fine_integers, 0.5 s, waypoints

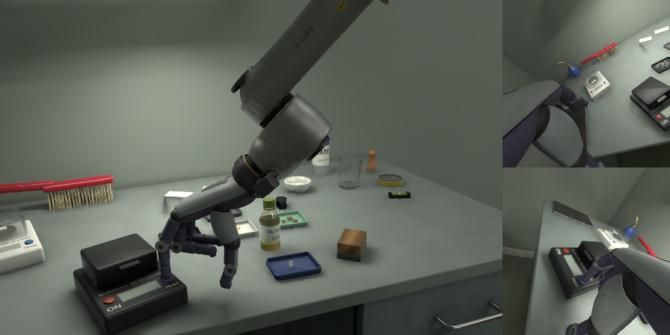R 568 -41 39, 0 16 -99, 73 67 11, 41, tips 17 8 137, 27 95 138, 5 36 99, -11 31 88. L 544 224 254, 0 0 -100, -100 0 0, 106, tips 17 12 136, 28 -115 137, 5 -116 138, -18 -116 134. Camera 61 188 359, 80 -52 -29, -56 -83 -4
56836,-4062,3916,-12222,-28137,-2331,4101,1679,821,13712,2651,9527,13838,550,3618,9875,-1089,3070,8805,54409,22350,25372,22198,-22214,0,10560,1653,1208,13575,2840,-11490,13726,550,-11557,13784,-1765,-11606,13377

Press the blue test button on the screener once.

56651,-4090,6154,-12250,-28124,-2318,6579,1675,-976,13670,2867,11643,13632,550,3612,9877,-1085,3075,8820,54417,22359,25362,22204,-22202,-2,10560,1653,1207,13576,2840,-11490,13726,550,-11557,13784,-1765,-11606,13377
